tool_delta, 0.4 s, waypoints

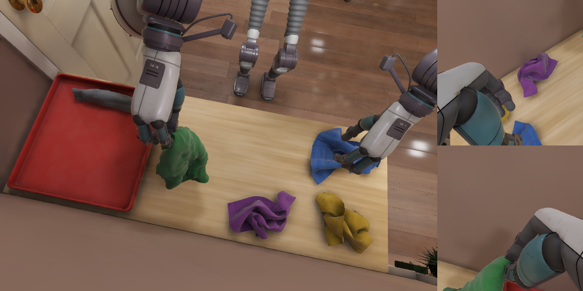R -88 465 162, -1 96 -27, -37 -25 -90, 0, tips 21 50 154, 28 66 154, 4 59 154. L 354 603 182, -16 98 7, 36 -1 93, 41, tips 21 -27 153, 30 -89 154, 6 -89 154. Base. Camera 765, 3 96 29, 100 -3 0

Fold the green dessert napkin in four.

R494502503500497501500t505536483i501477489m503490494 L500500500500500500501t500500500i500501500m500501500 B500500500
